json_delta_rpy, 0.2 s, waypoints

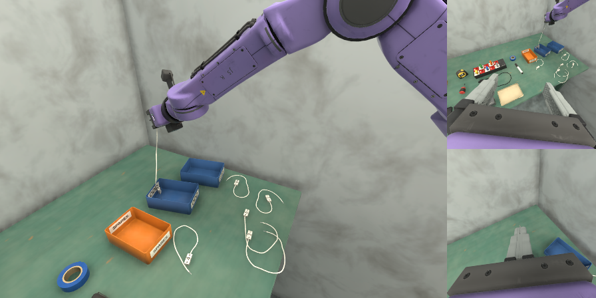R 601 -678 279, 46 -72 -53, -84 -54 0, 0. L 488 5 402, 40 -75 -52, -92 -35 -19, 94. Camera 516 -59 540, -16 -85 -51, -98 18 0

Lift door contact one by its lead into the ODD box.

{"right": {"position": {"x": -58.7, "y": 21.7, "z": -17.5}, "rotation": {"roll": 1.6, "pitch": 1.3, "yaw": 3.5}}, "left": {"position": {"x": -0.3, "y": 0.1, "z": 0.2}, "rotation": {"roll": 0.0, "pitch": -0.1, "yaw": 0.0}}}
